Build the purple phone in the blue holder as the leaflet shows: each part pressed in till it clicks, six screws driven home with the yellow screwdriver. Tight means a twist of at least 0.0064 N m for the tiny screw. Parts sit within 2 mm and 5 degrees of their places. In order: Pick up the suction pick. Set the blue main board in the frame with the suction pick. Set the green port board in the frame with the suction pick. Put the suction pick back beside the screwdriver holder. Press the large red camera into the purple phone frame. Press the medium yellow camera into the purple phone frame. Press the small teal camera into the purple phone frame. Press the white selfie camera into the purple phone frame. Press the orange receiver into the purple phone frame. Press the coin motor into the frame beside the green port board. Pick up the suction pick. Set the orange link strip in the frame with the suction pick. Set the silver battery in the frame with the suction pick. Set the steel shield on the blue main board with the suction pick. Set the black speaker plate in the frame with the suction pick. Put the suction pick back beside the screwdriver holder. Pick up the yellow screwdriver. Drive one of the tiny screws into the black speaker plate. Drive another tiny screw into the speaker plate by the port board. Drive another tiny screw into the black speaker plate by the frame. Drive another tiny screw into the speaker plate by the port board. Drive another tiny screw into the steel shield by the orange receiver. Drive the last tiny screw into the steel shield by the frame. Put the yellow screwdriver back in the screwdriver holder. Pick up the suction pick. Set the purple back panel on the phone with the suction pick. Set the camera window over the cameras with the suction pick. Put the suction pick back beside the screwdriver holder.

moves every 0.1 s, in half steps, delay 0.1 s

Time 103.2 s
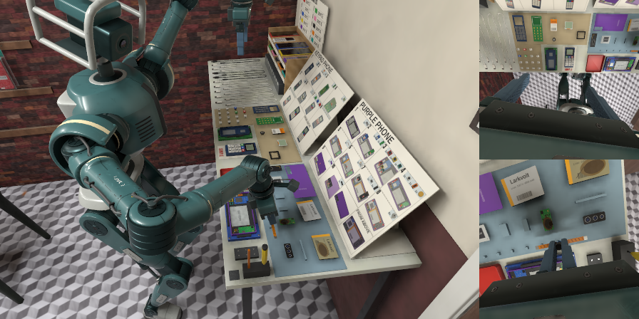C541 R514683397524597503510500401011e457614337 L499597506500600499489499401110e449567556

R430508558
R455516537
R475516522
hold
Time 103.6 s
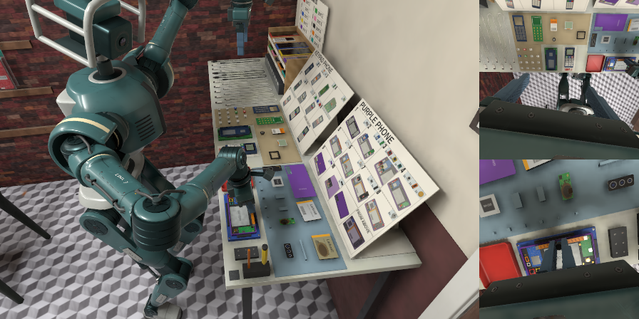C541 R503686406524597503511500401011e459615339 L499597507500600499489499401110e449567557

hold
R500500500
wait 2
R500506500
R500510500
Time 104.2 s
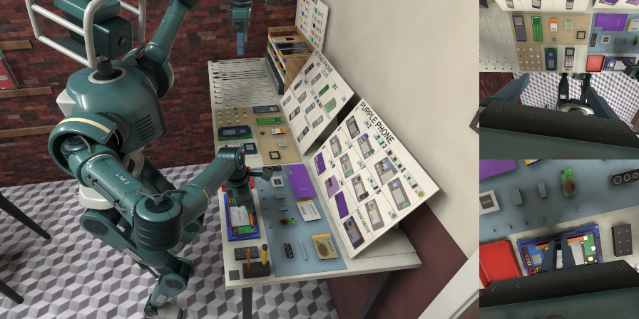C541 R503687407524597503511501401011e459615339 L499597507500600499489499401110e449567557

R500510500
R500506500
R500506500
R500506500
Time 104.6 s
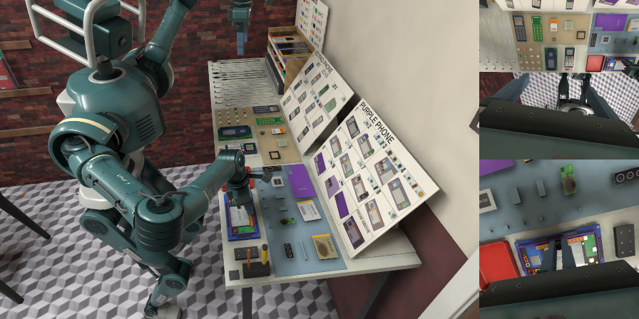C541 R503688407524597503511500401011e459616339 L499597507500600499489499401110e449567557

hold
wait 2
R500506498514500502500
R499506496527500504500
R499508494539500504500
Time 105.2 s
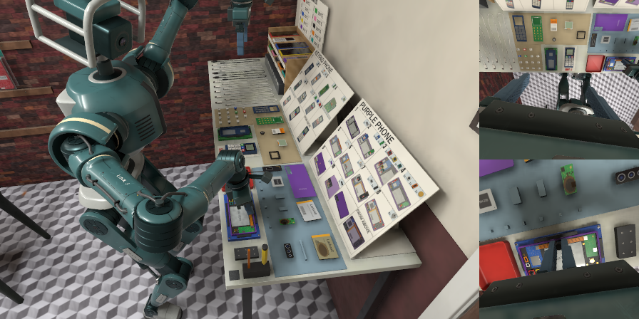C541 R503688407524597509511507401011e456617336 L499597507500600499489499401110e449567557

R499510494541500506500
R501512496529500504500
R502514498
hold
